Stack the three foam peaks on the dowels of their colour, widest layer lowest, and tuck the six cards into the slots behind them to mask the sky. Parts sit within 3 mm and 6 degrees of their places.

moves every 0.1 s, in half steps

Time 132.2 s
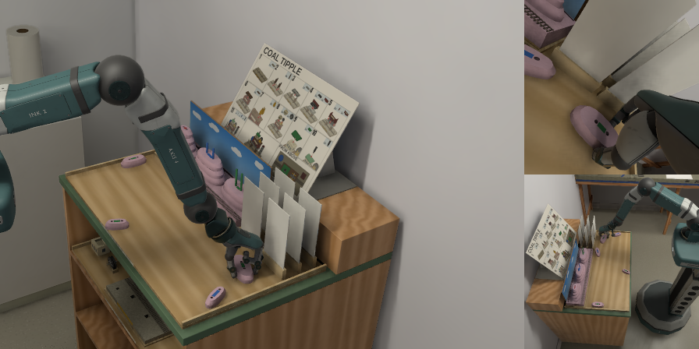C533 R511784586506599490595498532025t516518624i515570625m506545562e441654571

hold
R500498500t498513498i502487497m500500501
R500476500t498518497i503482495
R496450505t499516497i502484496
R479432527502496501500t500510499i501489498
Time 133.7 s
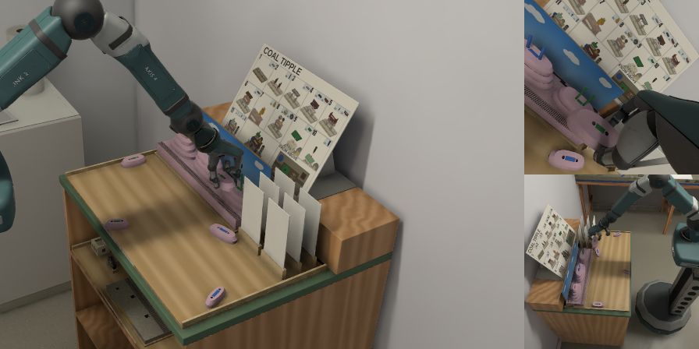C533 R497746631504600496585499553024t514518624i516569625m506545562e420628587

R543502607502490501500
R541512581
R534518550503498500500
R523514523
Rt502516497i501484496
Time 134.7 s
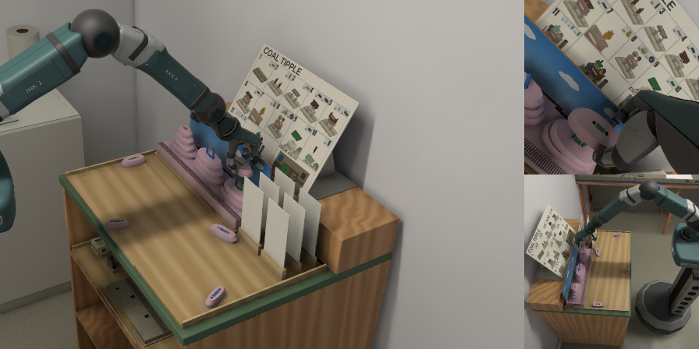C533 R507749649503600498582499557025t515518624i515570625m506545562e425640595

R503504500502502501500
R506508499502504504500
R504508498500504503500
R501506498
R500506500
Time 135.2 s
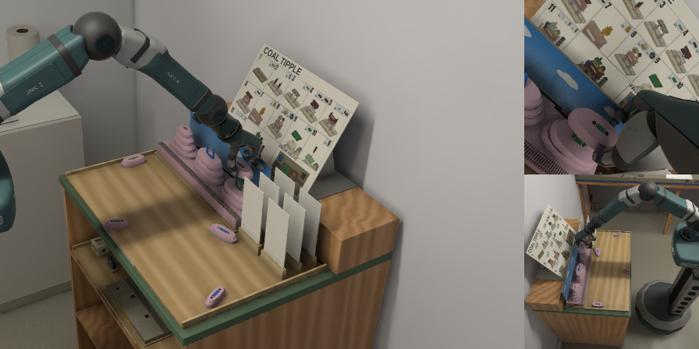C533 R507750649502600498583499555025t515518624i515570625m506545562e426642595

R500510500
R500514500498498499500
R500514500t500509499
R500512500498498499500t500511498i501491498
Rt500512498i502489498
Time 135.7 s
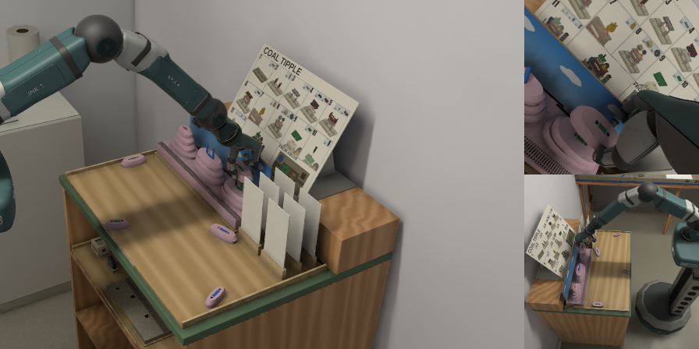C533 R507753649502600498583499556025t514518624i515570625m506545562e427644596

Rt501514497i502487497
Rt501516497i502485496
R500504500498498499500t501518497i502483496
R499516502495492496500
R499530502492484491500
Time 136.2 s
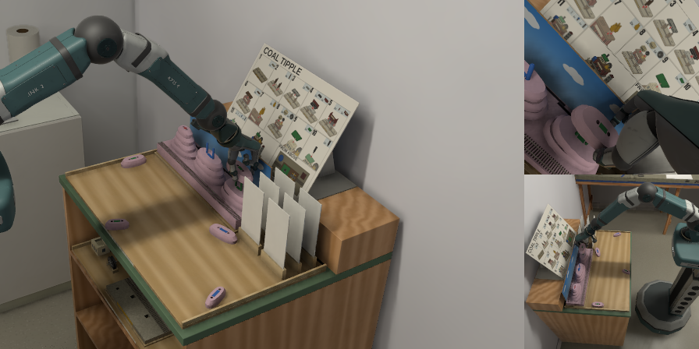C533 R507754649505600496580498560024t514518624i515569625m506545562e427644596

R497544500489478489500
R496554502487478487500
R498546503490482490500t501517497i502484496
R492536501494488495500t502513497i501493498
R493542502496494499500t501514497i501492498
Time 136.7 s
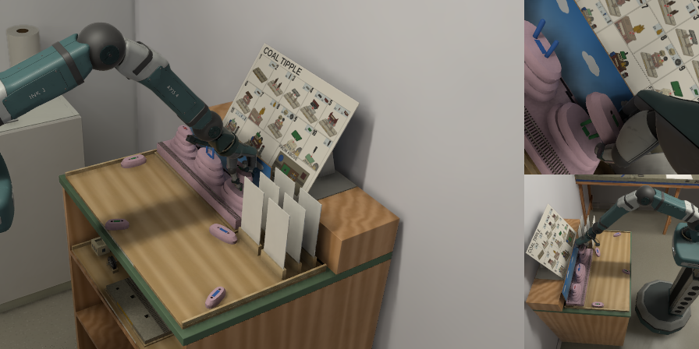C533 R508760649516598491571495571012t516525623i516559623m507546561e429648598

R493546502
R492546501m500499502
hold
R492546501
hold
R492544501t500511498i501494498
R490530500t500504499i500498499m500500501
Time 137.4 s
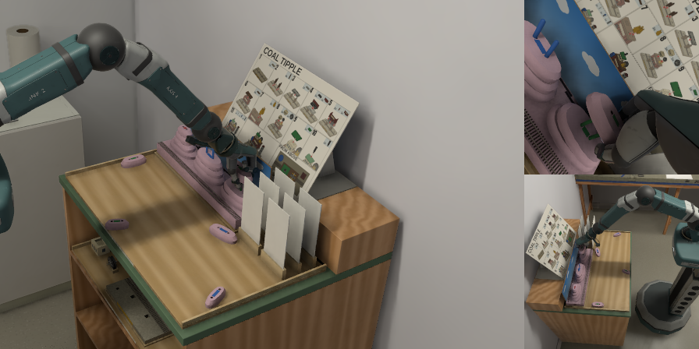C533 R508760649517598492571494571013t516524623i516558623m507546560e429649598

R490516497t500499500i500501500
R491506495t501497500i500503500
R492498494t501496500i500504500
R495498493t501489500i500517501m499498504
R497496495499500502500t500490501i500520501m499497509
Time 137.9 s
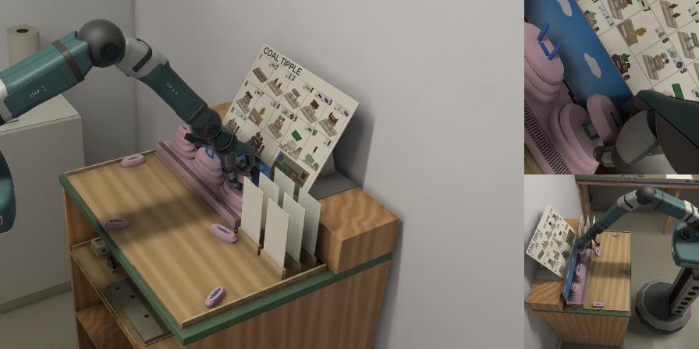C533 R507759649515598490570497571020t516520623i516564624m507547562e428647597

R497484498500504503500t500496501i500518501m499497511
R496472505503508505500t499500501i499506501
R493470512509512507500i499499500m500500506
R489476517513518510500m500500502
R487484520516522512500i500498500
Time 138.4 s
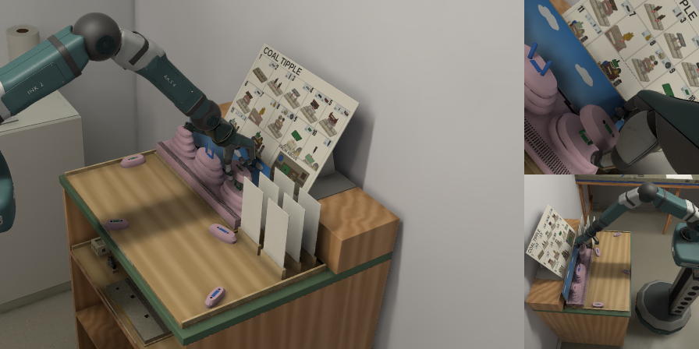C533 R504754651509599494576497564033t515514625i515580625m506543575e426643597

R487492523516522512500
R489498517509514507500
hold
hold
R500500500500500500500
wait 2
R500502500t500505500i500495500
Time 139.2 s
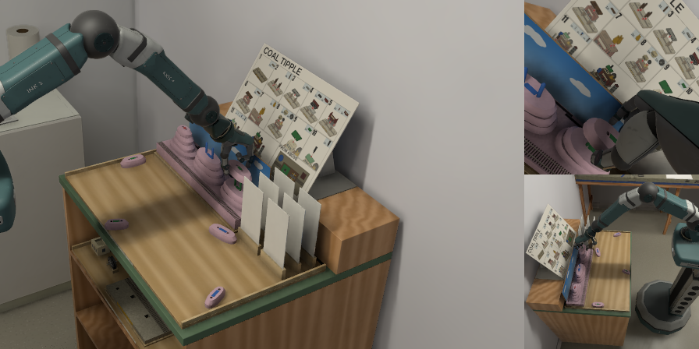C533 R502752655502600502583497556032t515514625i515579625m506543574e425642598

R498504499
Ri500495500
Rt500505500i500495500
Rt500500499i500495500
R500502500t500503499i500497499
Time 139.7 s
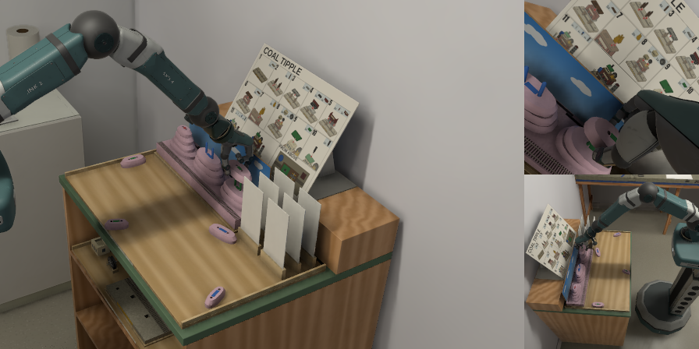C533 R502753655502600502583497556025t515518625i515574626m506543574e425642598

R500506500497496498500t500510498i501490498m500501498
R500512500492490497500t501519496i502484496m500500497
R499516502494488495500t501521496i502482496m500500497
R500518500494490495500i502481496m500500497
R500514500m500500497
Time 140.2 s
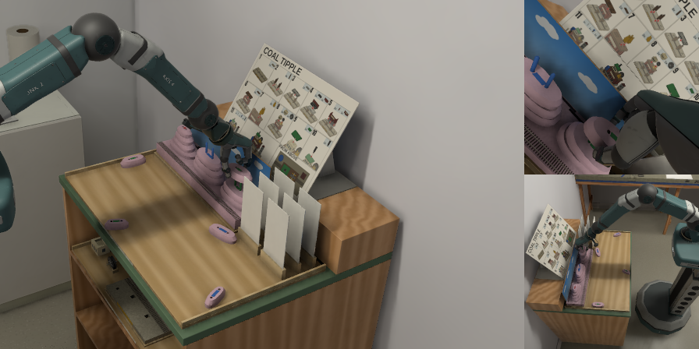C533 R502755655506600497578497562023t516520624i515572625m506543570e425644599

R500510500498496499500m500500497
Rm500500497
hold
R500508500500502503500m500500497
R501522498502506504500
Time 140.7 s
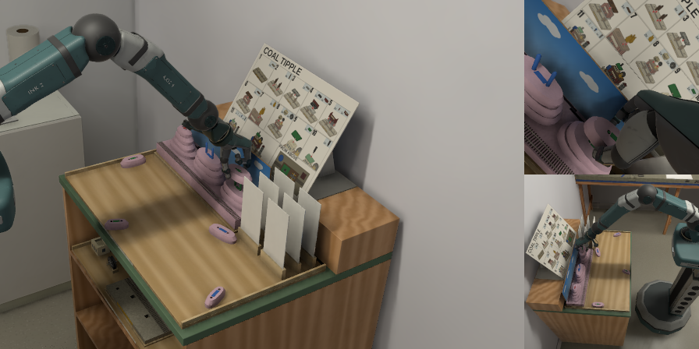C533 R502756655506600497578497562023t516520624i514572625m506543566e425644599

R501536498506510505500m500500497
R501542498506510505500
R501538498505508504500
R501530498503506502500t500520496m500501499
R501524498
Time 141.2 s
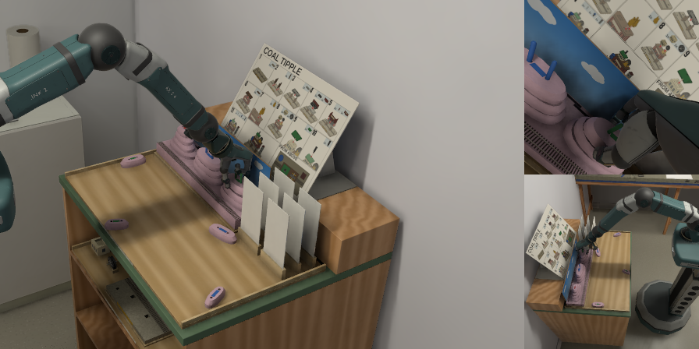C533 R502764655503600501582497557023t515520624i515572625m506544564e428650600

hold
hold
hold
R498502499t500510498i502491498
R498494499t500499500i500499500
R498468499t500498500i500502500
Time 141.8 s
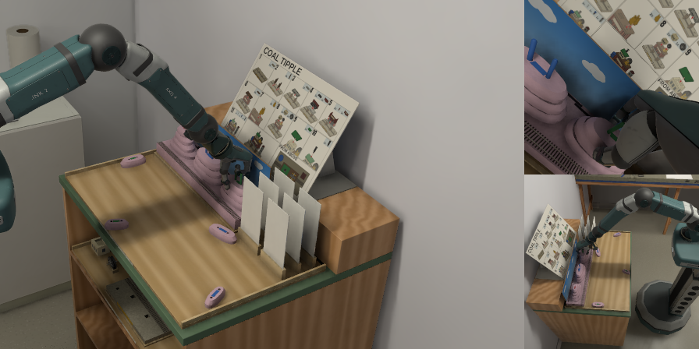C533 R502765654503600501582497557025t515519624i515573625m506544563e428650600

R498438496t500496500i499503500
R492416484496496499500t500494500i500507500m500499503
R486418469491492498500t500495500m500500506
R477464436483482492500m500499507
R469520407474472487500t500499500m500500506
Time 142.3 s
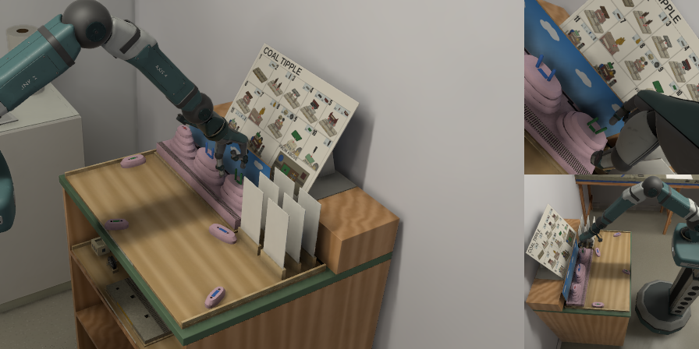C533 R498749644508599492576499564033t515513624i515580625m506544569e422635594

R467560400471468485500m500500505
R470580405472468483500
R471590414475470483500m500500502
R473590421478474483500m500500501
R482578442484482488500m500500501
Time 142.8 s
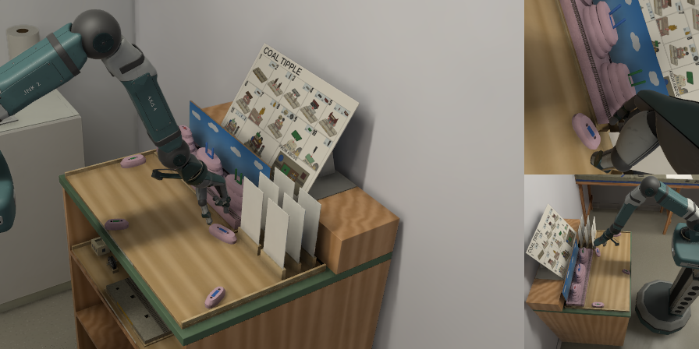C533 R491771620527593475557506582034t515513624i515580625m506544574e427639590

R490560467492492494500
R497534488
R500512497
R498502499500500500500
hold
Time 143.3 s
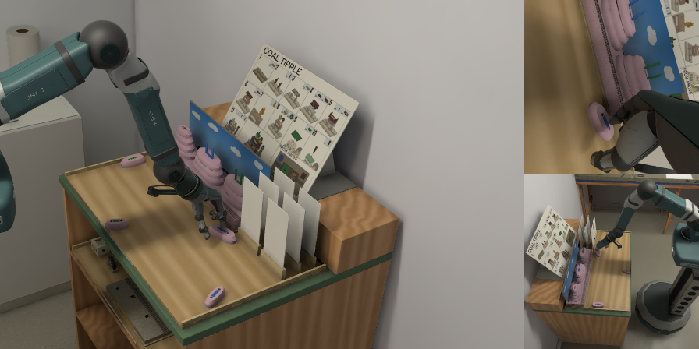C533 R490777618529592473555506583034t515513624i515580625m506544574e430644590

hold
R502508501
R502516501
R501514498
R498508499
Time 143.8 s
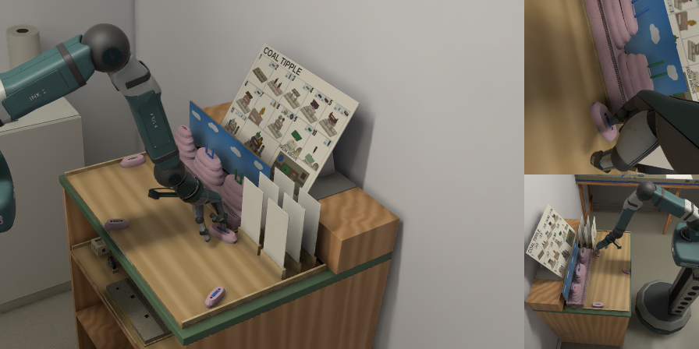C533 R490779618530592473555506583034t515513624i515580625m506544574e431646591

R486506492
R476506486
R470506484
R473504486500500500500i502499501
R487494497501500498500
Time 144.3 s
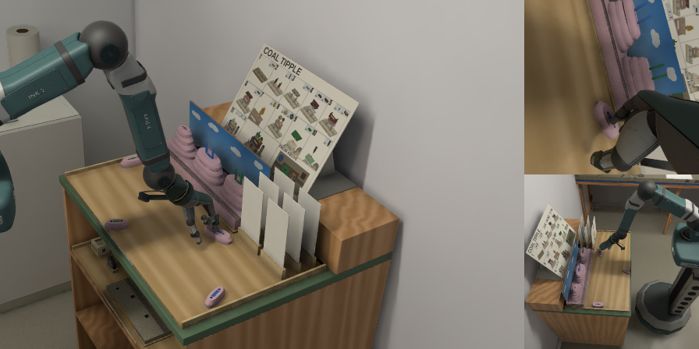C533 R485779615531592474556505583035t515513624i514582625m506544574e431645590

R502484514504500498500
R515490530508502496500
R517502536511502493500
R511506524i499500499
hold
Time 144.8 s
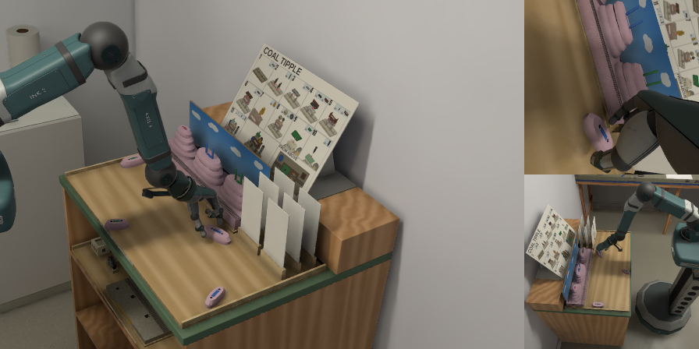C533 R488778622534592479556498583034t515513624i515580626m506544574e430646592

hold
hold
R508502509500498497500
R516502515498494496500
R511502511
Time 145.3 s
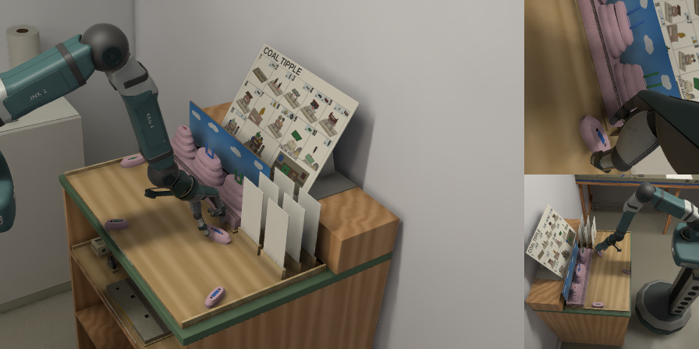C533 R490778624536591479554498584034t515513624i515580625m506544574e430647593

R505500504500498497500
hold
R500500500500500500500
hold
hold
R500516500t500505500i500495500
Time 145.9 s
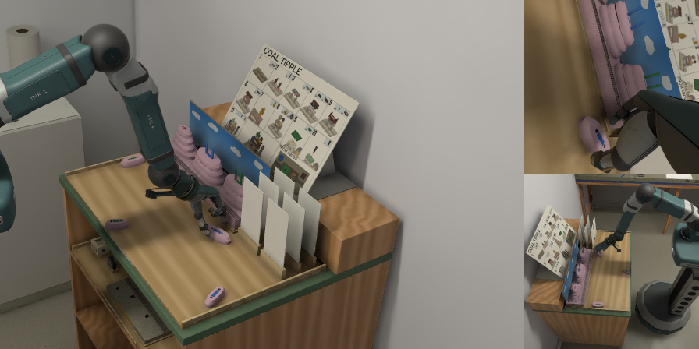C533 R490778624537591479554497584034t515513624i515580625m506544574e430647593

R500530500
R500530500t500505500
R498520499t500504500i500496500
R498510499t500504500i500496500
Rt500504500i500496500
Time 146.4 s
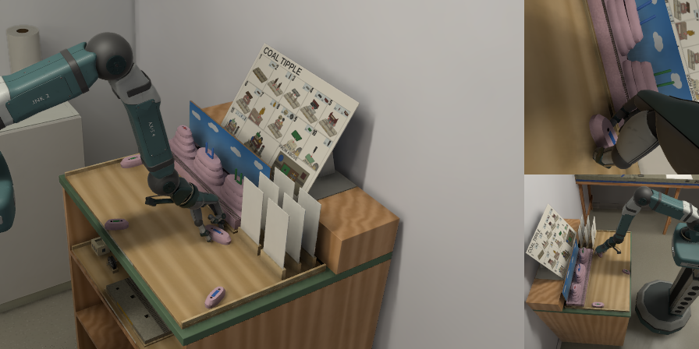C533 R490784624537591479554497584024t515519624i515573625m506544574e432652594

Rt500504500i500496500
Rt500505500i500496500
Ri500496500
R500504503502502501500t500506500i500496500
R502502504509514512500t500502500i500499500
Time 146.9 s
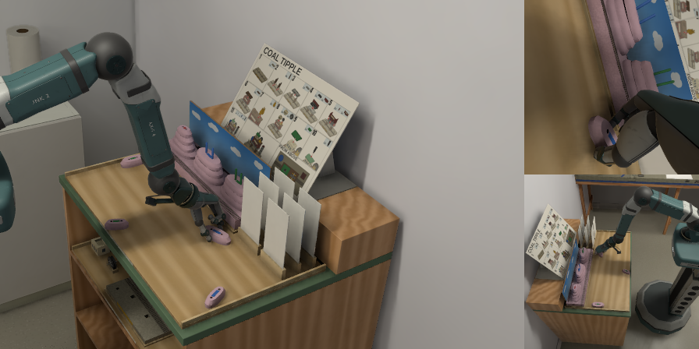C533 R490784624535592479556498583021t513521625i515569625m506544574e432652594

R503502502518530522500t501506499i500496499m500500499
R502500501526542528500t503510498i501493498m500500497
R500500500529548528500t505512498i501490498
R500500500530548526500t506511498m500500497
R500502497531550522500i501490498m500500497
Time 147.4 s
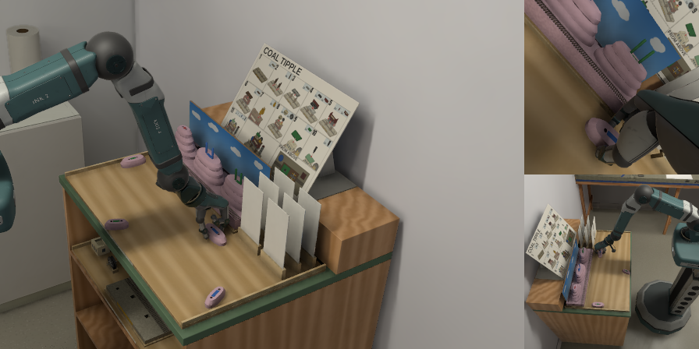C533 R489784624506600495584497554018t514523624i515569625m506544571e433651592

R500502497534550519500m500500497
R498502496534550514500m500500497
R497502495534546512500
R497502495531540506500t501509498m500500497
R498502496520524503500t501510498i501489498m500500497
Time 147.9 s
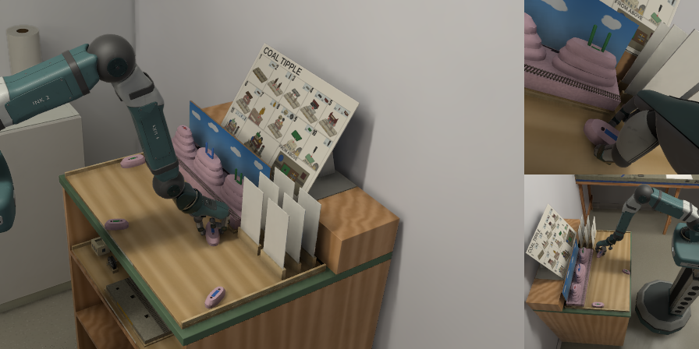C533 R488784624499597525599497515018t515523624i515569625m506544566e434652591

R498502499m500500497
Rm500500497
Rm500501498
R500498500t502512498i502487497
R500476503t503517496i503482495
R498450509498498499500t502515497i503484496
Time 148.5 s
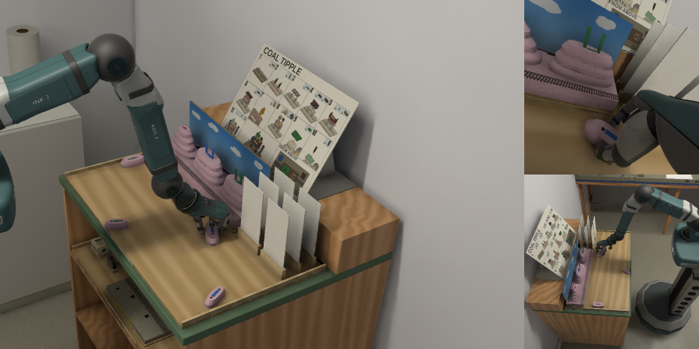C533 R488782625499597526599497513019t515523624i515569625m506545563e433650590

R492436539497490500500t501510498i502490497
R486434573496482499500t500508499i501492498
R482436598496476499500
R479438608496474499500t500509498i500491498
R476438608496474499500i501491498
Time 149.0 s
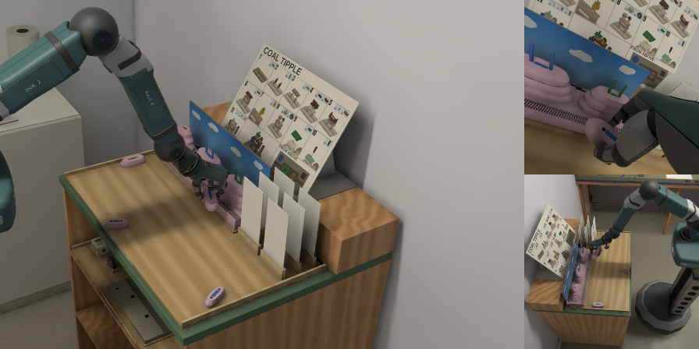C533 R485765644496597522596497529019t515522625i515569625m506545563e424639596

R476438608496476499500t501512498i501489498
R476438611497476498500t501513497i502487497
R476442611495476496500t501515497i502485496
R476448611494474498500t501513497i502487496
R480458606492474497500t501511498i502489497
